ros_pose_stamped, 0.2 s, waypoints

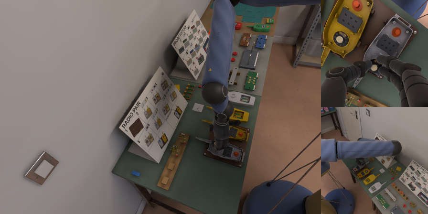R 513 -129 67, 1 0 -100, -31 95 0, 12, tips 0 -17 176, 15 14 176, -15 21 179. Base. Camera 541 371 979, 26 -57 -78, -96 -24 -15
pose: {position: {x: 0.5128, y: -0.1291, z: 0.0669}, orientation: {x: -0.156, y: 0.988, z: 0.001, w: 0.004}}
gripper: {position: 0.0119}
thumb: {thumb_x: 0.0000, thumb_y: -0.0170, thumb_z: 0.1756}
index: {index_x: 0.0152, index_y: 0.0135, index_z: 0.1764}
middle: {middle_x: -0.0152, middle_y: 0.0214, middle_z: 0.1788}
base: {forward: 0.0000, left: 0.0000, turn_left: 0.000}

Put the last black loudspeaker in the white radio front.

pose: {position: {x: 0.5051, y: -0.1208, z: 0.0501}, orientation: {x: -0.159, y: 0.987, z: 0.003, w: 0.003}}
gripper: {position: 0.0000}
thumb: {thumb_x: 0.0000, thumb_y: -0.0124, thumb_z: 0.1738}
index: {index_x: 0.0152, index_y: 0.0144, index_z: 0.1763}
middle: {middle_x: -0.0152, middle_y: 0.0137, middle_z: 0.1764}
base: {forward: 0.0000, left: 0.0002, turn_left: 0.002}
